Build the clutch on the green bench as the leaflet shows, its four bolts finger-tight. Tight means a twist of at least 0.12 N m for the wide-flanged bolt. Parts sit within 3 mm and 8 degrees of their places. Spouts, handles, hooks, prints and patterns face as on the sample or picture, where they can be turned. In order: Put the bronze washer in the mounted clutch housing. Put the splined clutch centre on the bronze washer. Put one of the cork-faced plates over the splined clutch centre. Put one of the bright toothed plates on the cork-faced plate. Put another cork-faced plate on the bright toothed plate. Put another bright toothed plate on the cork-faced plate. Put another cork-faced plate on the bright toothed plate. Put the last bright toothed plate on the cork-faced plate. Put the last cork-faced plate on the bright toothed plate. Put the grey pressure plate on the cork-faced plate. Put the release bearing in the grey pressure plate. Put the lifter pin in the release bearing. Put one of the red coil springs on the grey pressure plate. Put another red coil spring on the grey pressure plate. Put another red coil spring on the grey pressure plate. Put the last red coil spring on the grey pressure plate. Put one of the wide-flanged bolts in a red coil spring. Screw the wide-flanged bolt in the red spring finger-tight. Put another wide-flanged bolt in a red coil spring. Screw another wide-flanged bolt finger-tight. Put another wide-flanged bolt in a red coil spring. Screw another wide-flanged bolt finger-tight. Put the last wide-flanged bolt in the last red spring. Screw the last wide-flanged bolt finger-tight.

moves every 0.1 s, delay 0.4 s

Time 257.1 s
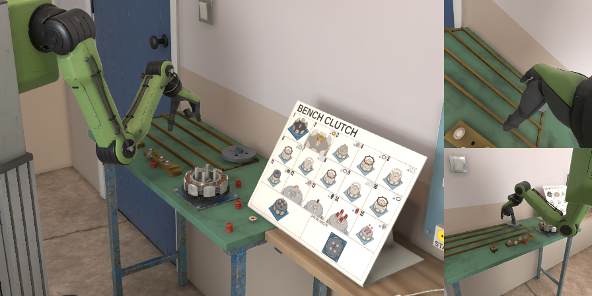C524 R473687729500600500574500567072t515488623i515606623m506544574r490541566e430677655

hold
R505500499500502500500t500511502i500487502
R511500498500505500500t500518502i500481502
R521500496500509500500t500516501i500484501
R530500495500512500500t500511500i500488500
R538499493500515500500t500511500i500488500
R543499492500517500500t500514500i500488500
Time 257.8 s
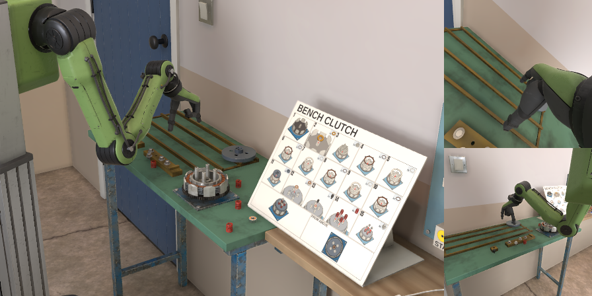C524 R474687728500600500575500566068t515490623i515602624m506544574r490541566e430677654

R546499491500518500500t500512499i500491499m500499499r500500499
R547500491500517500500t500500499i500498500m500499500
R548503491500516499500t500502500i500499500
R547508490500515499500t501511498i501488498m500500499r500500499
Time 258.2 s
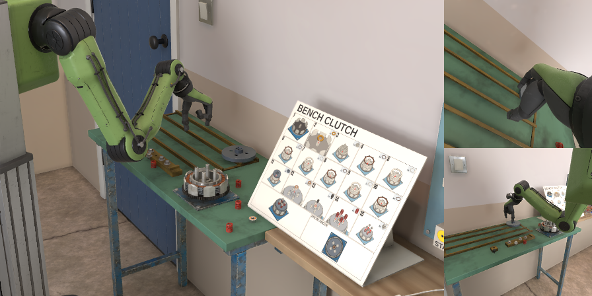C524 R485687726500600500585500553039t515509625i515581625m506544574r490541566e439674654

R536517492500510499500t500502500i500499500m500501500r500500501
R524523494t500507499i500494499r501500500
R511520496t499496501i499506501m500500501r500500501
R504514498
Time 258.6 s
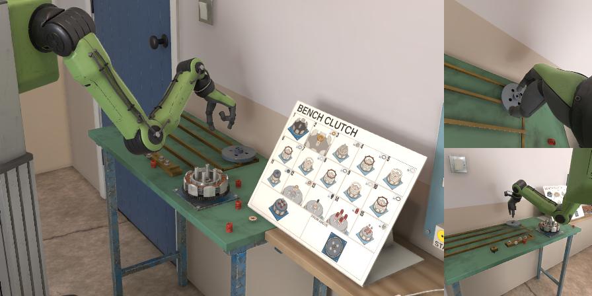C524 R505688723500600500595500530027t515517624i515574625m506543574r490541566e451668655

hold
R500502500500500500500
hold
hold
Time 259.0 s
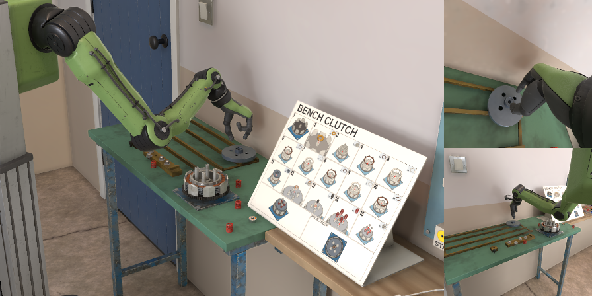C524 R516696721500600500598500521017t515524624i516569625m506544574r490541566e454665654

R499504500500499500500
R499509500500498500500
R499514500500498500500
R500515500500498500500
R500513500500498500500
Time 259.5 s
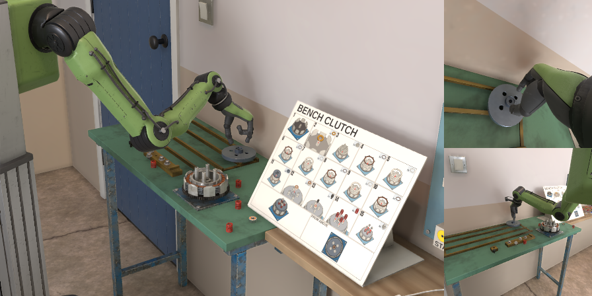C524 R516697721500600500598500521023t515521624i515573625m506543574r490541566e454666654

R500509500
R499505500
hold
hold
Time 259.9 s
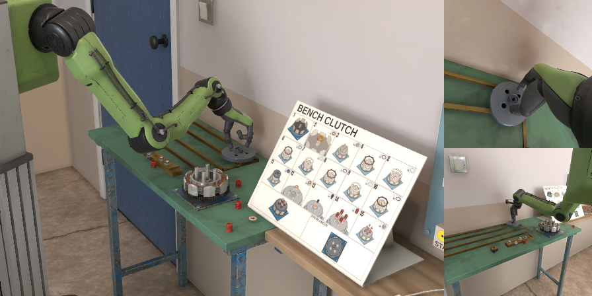C524 R516702721500600500597500524023t515521624i515573625m506543574r490541566e452667653

hold
Rt500509500i500492500
Rt500511500i500489500
Rt500502500i500495500
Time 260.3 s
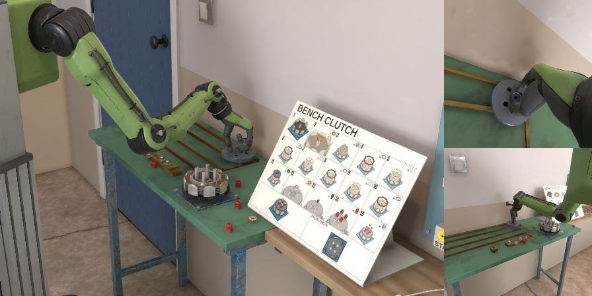C524 R516704721500600500597500525023t515521624i515574625m506543574r490541566e452667653

Rt501507498i501492498m500500499r500500499
Rt502517495i503485495m500500497r500500497
Rt503525492i504478492
Rm500500497r500500497
Rt502524492i502478492m500500497r500500497
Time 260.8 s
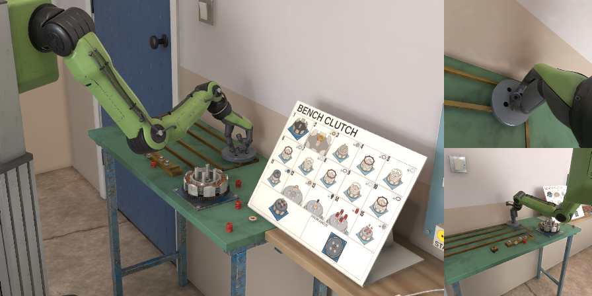C524 R516704721500600500597500525014t515526624i515567626m506543574r490541566e452667653

Rm500500497
Ri503478492m500500497r500500497
hold
R500500500t504524491m500500497r500501497
